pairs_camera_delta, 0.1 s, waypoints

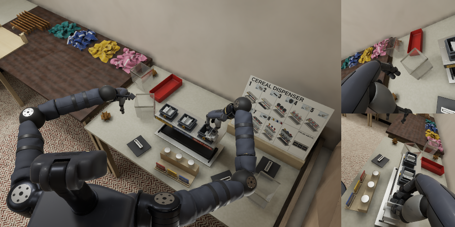R 190 82 1254, -10 81 58, -72 -46 52, 0, tips 15 39 124, 23 51 125, 6 53 125, -10 42 56, -22 41 51. L -233 -46 1368, 4 62 79, -15 78 -61, 77, tips 15 -1 124, 24 -92 126, 6 -93 126, -10 -40 66, -22 -39 59. Base. Camera 1337, -5 -62 -78

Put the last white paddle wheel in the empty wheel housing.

R: position x=-4 y=-34 z=+23 rotation rx=+3.4 ry=-1.6 rz=+0.9 thumb thumb_x=+2 thumb_y=+16 thumb_z=-6 index index_x=-2 index_y=-8 index_z=-4 middle middle_x=-1 middle_y=-7 middle_z=-3 ring ring_x=+0 ring_y=+0 ring_z=+0 little little_x=+1 little_y=-1 little_z=+1 | L: position x=+0 y=+0 z=+0 thumb thumb_x=+0 thumb_y=+0 thumb_z=+0 index index_x=+0 index_y=+0 index_z=+0 middle middle_x=+0 middle_y=+0 middle_z=+0 ring ring_x=+0 ring_y=-1 ring_z=-1 little little_x=+0 little_y=+0 little_z=-1 | base forward=+0 left=+0 turn_left=+0.0
